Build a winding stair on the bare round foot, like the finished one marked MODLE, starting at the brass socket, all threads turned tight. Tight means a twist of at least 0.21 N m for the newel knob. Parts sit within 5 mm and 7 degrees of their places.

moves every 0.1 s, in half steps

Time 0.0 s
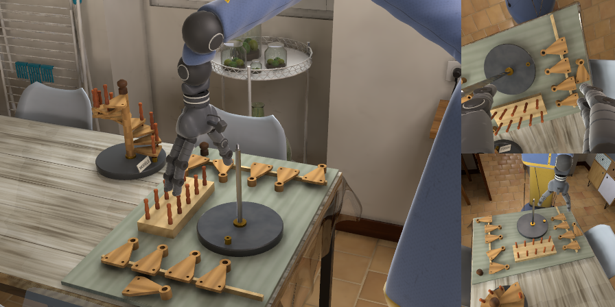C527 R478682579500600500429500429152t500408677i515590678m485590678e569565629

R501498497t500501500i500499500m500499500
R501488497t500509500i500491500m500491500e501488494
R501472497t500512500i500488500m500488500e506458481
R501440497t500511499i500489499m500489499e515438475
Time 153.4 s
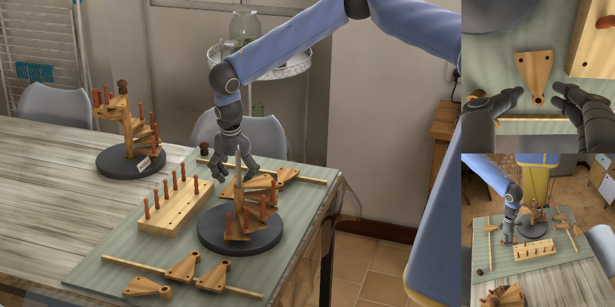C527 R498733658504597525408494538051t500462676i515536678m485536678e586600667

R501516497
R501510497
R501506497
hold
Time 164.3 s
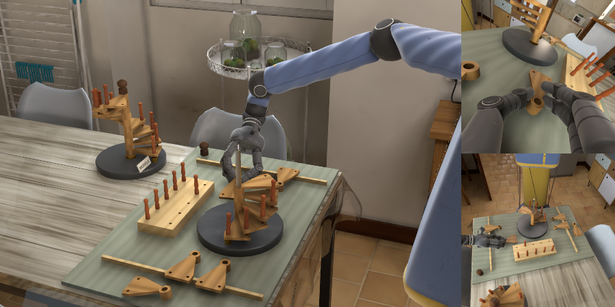C527 R501734663474547416407465509012t500481677i515514677m485517678e614635679

Rt500499500i500501500m500501500
Rt500498500i500502500m500502500
Rt500497500i500504500m500503500
Rt500496500i500505500m500504500
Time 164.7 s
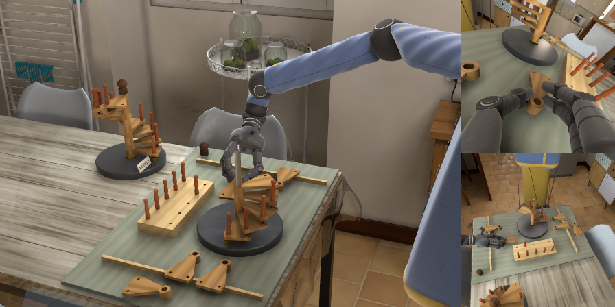C527 R501734663474547416407465509015t500480677i515515677m485518678e614635679

Rt500489500i500513501m500512500
Rt500484500i500518501m500517500
Ri500516501m500514500
hold
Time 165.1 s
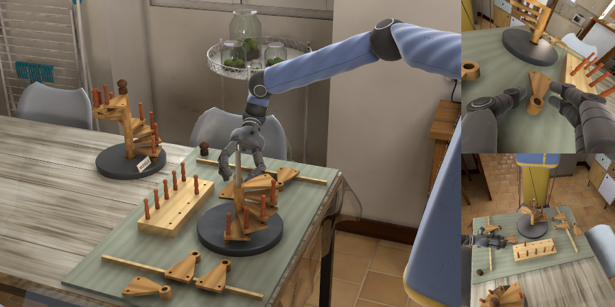C527 R501734663474547416407465509046t500465677i515532678m485534678e614635679

hold
hold
R501494497
R501482497
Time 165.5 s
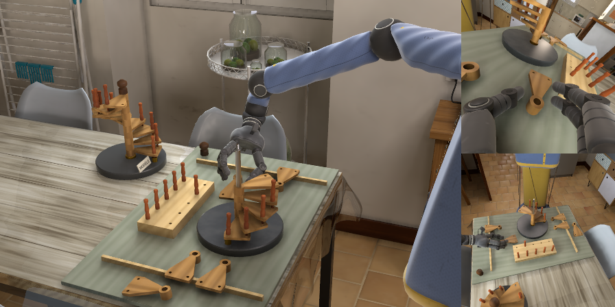C527 R501734663474547416407465509051t500462677i515536678m485536678e614635679

R501466497
R502454496504502499500
R502450496512506497500
R504458492529514492500e562452520
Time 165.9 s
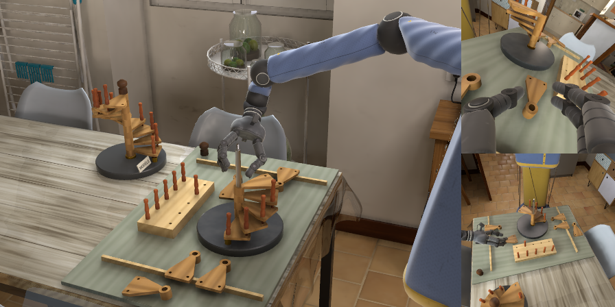C527 R501726663472553420406466510052t500462677i515536678m485537678e619630681

R505468489545522488500e577440524
R507478485557526485500e565424516
R508488480562530481500e542424508
R503498476562532477500e502432499
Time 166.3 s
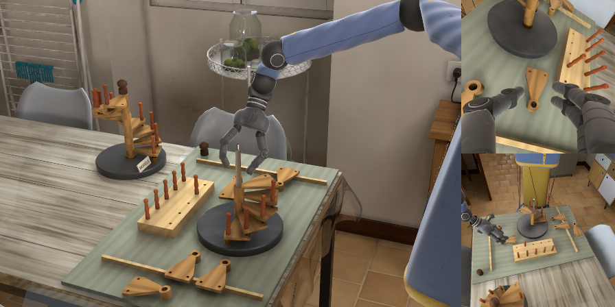C527 R502723661468579448405472515052t500462677i515536678m485537678e633615684

R502508479562532474500e464442491
R495508479562532470500e414442477
R492510481559530469500e377444463
R484506484553528468500
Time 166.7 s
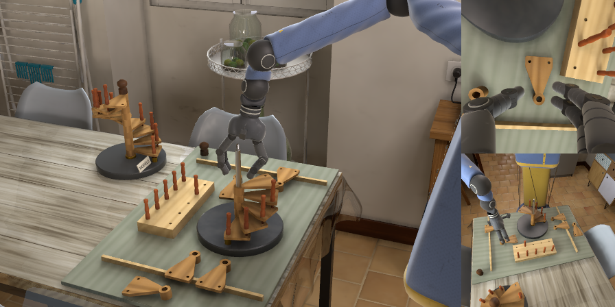C527 R501727658482598497406484529052t500462677i515536678m485537678e619603681

R482502488549526469500
R482500491540522473500
R487504495529516478500
R493506497519510485500
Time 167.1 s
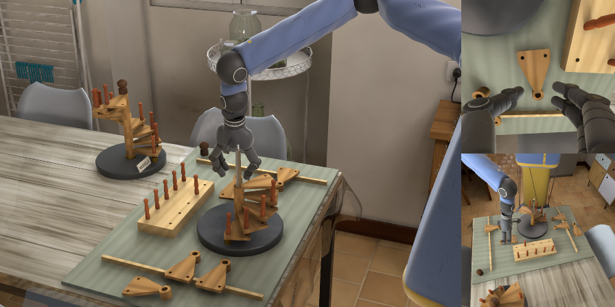C527 R499727658499598520408491539052t500462677i515536678m485537678e593597670

R498506497
R499504496505502497500
hold
hold
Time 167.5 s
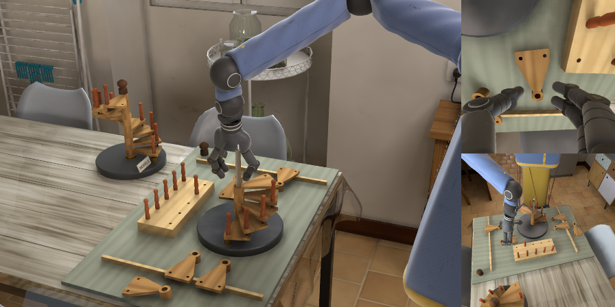C527 R498729658503597525409492540052t500462677i515536678m485537678e588598667

R501498497
hold
hold
R501498497
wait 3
R501504497502498499500
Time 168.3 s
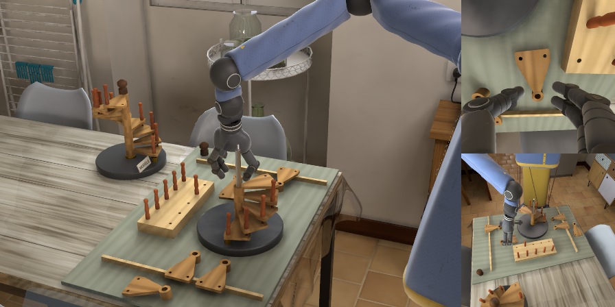C527 R498729658503597525409492540052t500462677i515536678m485537678e587598667

R502514496501496497500
R502522496
R501524497
R501518497e491512497
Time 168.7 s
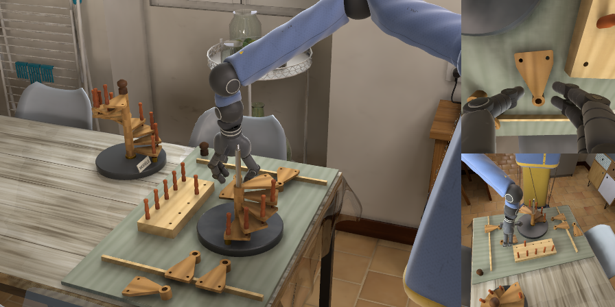C527 R499733658504597525408494539052t500462677i515536678m485537678e586601667

R499510496
R499504496
R501504497
hold
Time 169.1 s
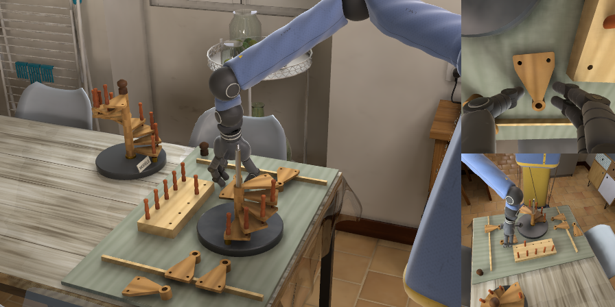C527 R498736658504597525408494539052t500462677i515536678m485537678e585601667

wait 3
R501496497
hold
hold
Rt500509500i500492500m500491500
Rt500512500i500488500m500488500
Rt500512500i500488500m500488500
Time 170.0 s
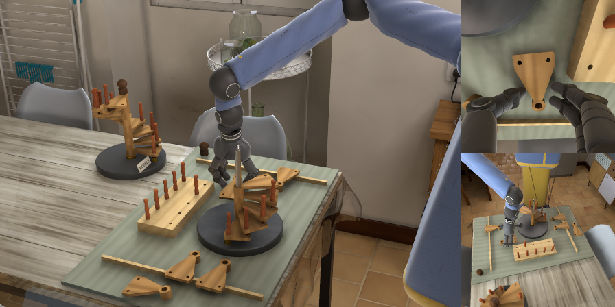C527 R498736658504597525408493539039t500469677i515530678m485530678e585601667

Rt500513500i500488500m500487500
Rt500501500i500499500m500492500
Rt500503498i500497498m500500499
Rt500506497i500494498m500499498
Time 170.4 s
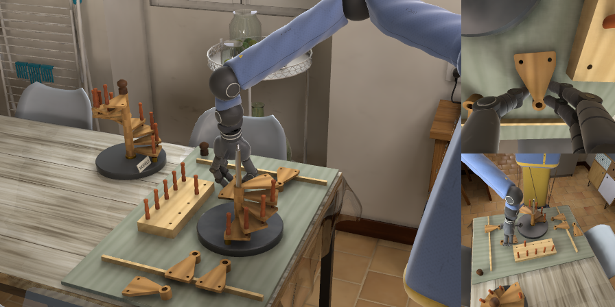C527 R498735658504597525408493539029t500473677i515527679m485522679e585601667

Ri500495498m500501498
R501488497t500507498i500493498m500498499
R501476497
R502454492500494500500
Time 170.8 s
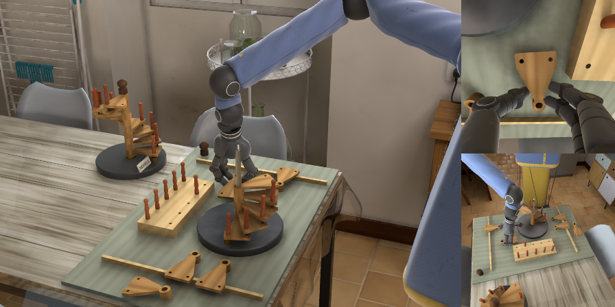C527 R498734658504597525408493539028t500474677i515526678m485523677e586600667

R502432482500482500500
R502420472498466501500e524446503
R504424463497448499500e535448508
R503434462496436498500t500507498i500492498m500497500e538456510
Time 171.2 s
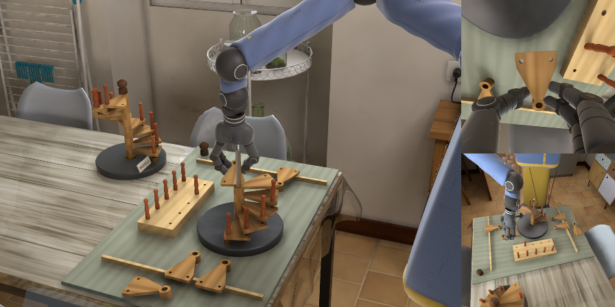C527 R499721654498597525403493521028t500474677i515526678m485523677e592589668

R499444464496432498500t500508498i500491498e540464512
R499448467496430498500m500496499e540470512
R498450465496430498500e538470510
R498450462496430498500e533470506
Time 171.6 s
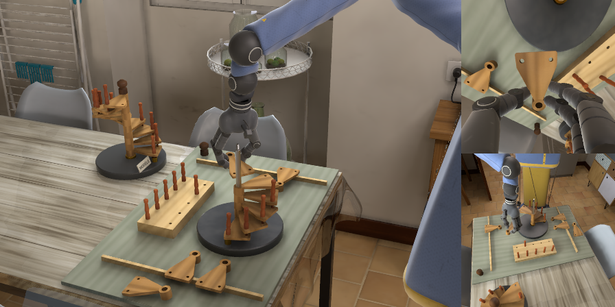C527 R498710647488597519404494472027t500475677i515526679m485522678e599581669

R497450461495430496500i500491497m500497499e529472504
R494450460495430496500e526472502
R493450461495430496500
R494452460497430495500
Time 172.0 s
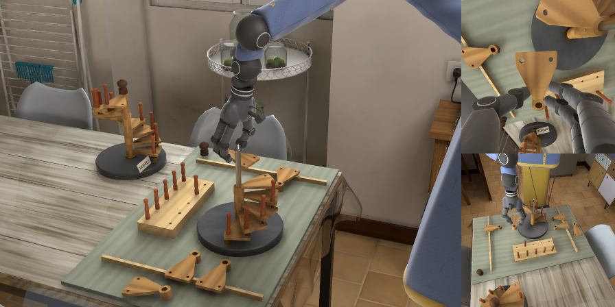C527 R497699638483598508435494424027t500475677i515526678m485522678e604574669

R494452460498430497500
R492452460499430496500e499468488
R492452460499430496500e492464481
R491452458499430496500e484464477
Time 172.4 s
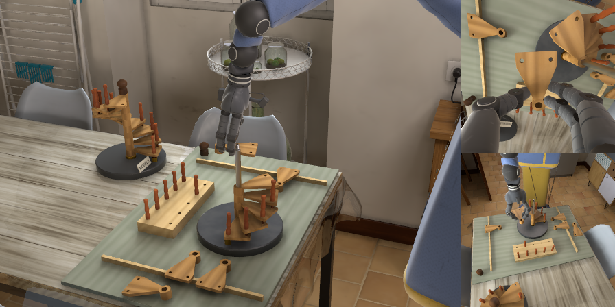C527 R495689630484599498480495402027t500475677i515526678m485522678e605567666

R492454457499430496500e480466475
R491452458501430494500e476462473
R491454458501430494500e473462468
R489454456502432496500e470460463
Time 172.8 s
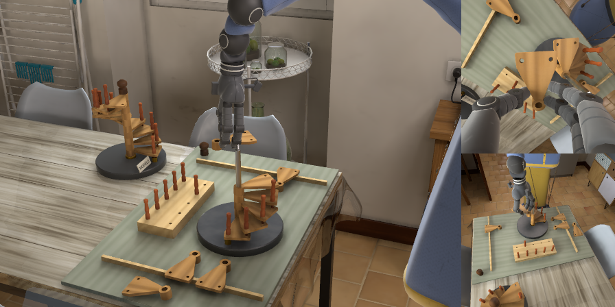C527 R493680621490599492531496405027t500475677i515526678m485522678e600558660

R487452453502432496500e466458458
R488448450502438496500e467456455
R487448449502450496500e469458455
R490454454502464499500
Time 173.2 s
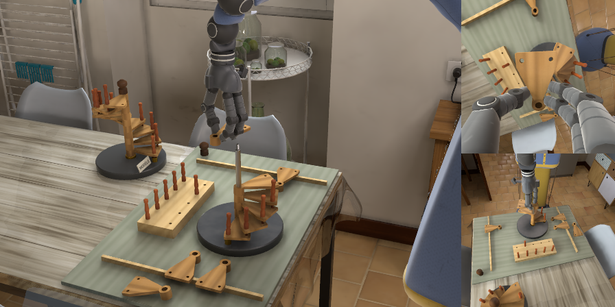C527 R491671613496599491566496425027t500475677i515526678m485522677e594548651

R492464464502480499500
R496478476t500507498i500492498m500499500
R494484485500498500500t500506498i500493498
R498490489
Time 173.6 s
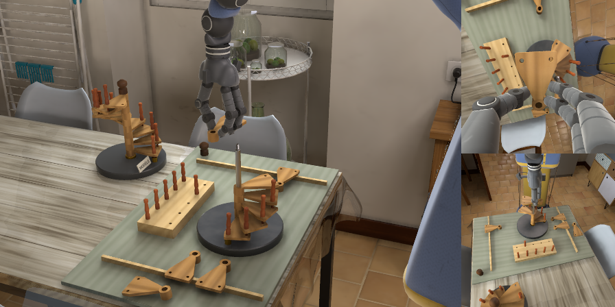C527 R489665606497600491575496434027t500475677i515526678m485522678e592544647

Rm500499500
hold
hold
hold
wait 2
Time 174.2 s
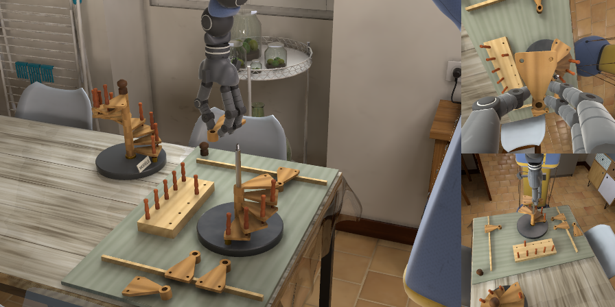C527 R489665606497600491575496434027t500475677i515526678m485523678e592544647

R516498499
R533498499499502498500
R557498502
R572500502499502498500
